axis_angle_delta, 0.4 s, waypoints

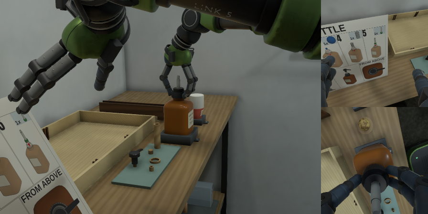R 546 -460 939, 0 0 -100, -96 29 1, 40, tips 0 -29 145, 12 27 146, -12 28 147. L 593 144 1076, 62 -23 -75, -38 -93 -3, 126, tips 0 75 145, 12 -74 147, -12 -74 147. Base. Camera 313 616 1188, 25 -93 -26, -97 -26 -3

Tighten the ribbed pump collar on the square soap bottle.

right position: 0.0 0.0 0.0; rotation: -0.01 0.00 1.00 47.0; gripper: 4.7; thumb: 0.0 -0.2 0.0; index: 0.0 0.4 0.0; middle: 0.0 0.4 0.0
left position: 0.0 0.0 0.0; rotation: -0.99 0.09 -0.11 0.1
base: 0.0 0.0 0.0
